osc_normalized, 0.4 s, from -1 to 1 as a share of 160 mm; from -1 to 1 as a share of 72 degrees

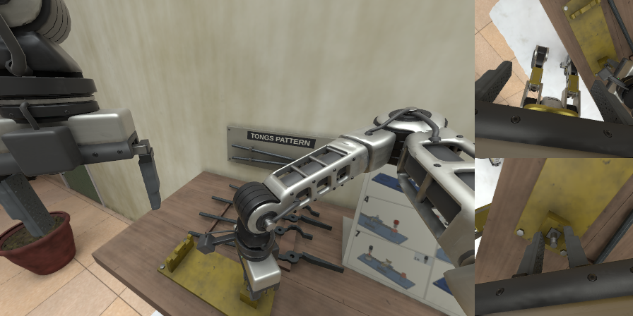R 295 -128 874, 0 0 -100, 100 -5 0, 28. L 333 74 1109, 0 0 -100, 0 -100 0, 110. Base. Camera 126 -32 1254, 85 -32 -42, -35 -94 0

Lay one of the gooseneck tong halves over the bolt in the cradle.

[0.021, -0.014, 0.096, 0.000, 0.001, -0.006, 0.49, 0.000, 0.000, 0.000, 0.000, 0.000, 0.000, -1.00, 0.000, 0.000, 0.000]
